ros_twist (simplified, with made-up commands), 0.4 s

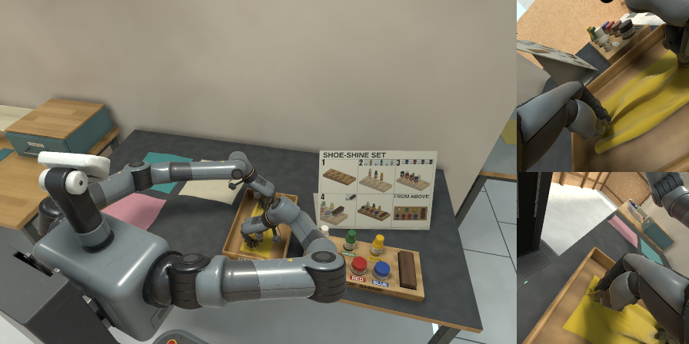R 427 -181 36, 0 3 -100, -20 98 3, 0, tips 17 37 124, 24 50 125, 6 47 123, -14 42 56. L 612 -144 35, 0 -2 -100, -19 98 -2, 0, tips 16 -37 123, 24 -47 124, 6 -43 123, -14 -43 56. Base. Camera -182 -542 994, 66 35 -66, 44 -90 -3

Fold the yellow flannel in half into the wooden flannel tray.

right_twist: {linear: {x: -0.004, y: 0.015, z: -0.011}, angular: {x: 0.02, y: 0.01, z: 0.00}}
right_gripper: {position: 0.000}
right_thumb: {thumb_x: 0.000, thumb_y: 0.000, thumb_z: 0.000}
right_index: {index_x: 0.000, index_y: 0.000, index_z: 0.000}
right_middle: {middle_x: 0.000, middle_y: 0.000, middle_z: 0.000}
right_ring: {ring_x: 0.000, ring_y: 0.000, ring_z: 0.000}
left_twist: {linear: {x: -0.004, y: 0.016, z: -0.013}, angular: {x: 0.00, y: 0.00, z: 0.00}}
left_gripper: {position: 0.000}
left_thumb: {thumb_x: 0.000, thumb_y: 0.000, thumb_z: 0.000}
left_index: {index_x: 0.000, index_y: 0.000, index_z: 0.000}
left_middle: {middle_x: 0.000, middle_y: 0.000, middle_z: 0.000}
left_ring: {ring_x: 0.000, ring_y: 0.000, ring_z: 0.000}
cmd_vel: {linear: {x: 0.000, y: 0.000}, angular: {z: 0.000}}
